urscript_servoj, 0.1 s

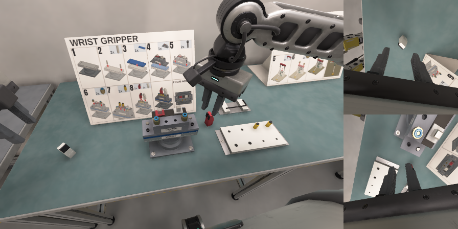R joints 88 53 -79 126 -85 98 129, 346 -180 1026, 0 1 -100, 82 57 0, 21. L joints 125 64 -121 118 -77 84 -46, 379 280 1034, 0 0 -100, 100 -9 0, 46. Torso joints 439. Base. Head -13 50. Camera 115 -18 1308, 63 -15 -76, -23 -97 0
servoj([1.5402, 0.9231, -1.3737, 2.1981, -1.4841, 1.7160, 2.2491]) # right
rq_move(206) # right
servoj([2.1745, 1.1251, -2.1080, 2.0526, -1.3417, 1.4697, -0.8087]) # left
rq_move(148) # left
set_torso([0.439])
set_base([0.000, 0.000, 0.0000])
set_head([-0.2311, 0.8680])

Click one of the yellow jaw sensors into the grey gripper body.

servoj([1.4748, 1.1261, -1.3670, 2.2257, -1.5296, 1.6839, 1.7795]) # right
rq_move(187) # right
